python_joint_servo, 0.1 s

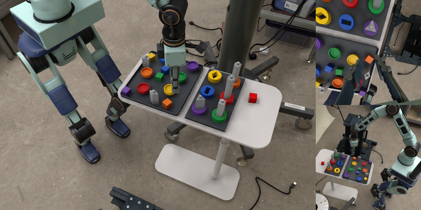R joints 1 41 20 103 -21 39 -17, 510 124 836, 0 0 -100, 74 -68 0, 34. Torso joints 342. Base. Camera 933 -329 1519, -46 40 -79, 71 70 -6
arm.servo_j([0.014, 0.717, 0.347, 1.804, -0.361, 0.678, -0.291])
arm.gripper.move(0.034)
torso.move(0.342)
base.move(0.000, 0.000, 0.000)

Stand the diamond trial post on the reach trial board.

arm.servo_j([0.050, 0.653, 0.335, 1.964, -0.363, 0.587, -0.283])
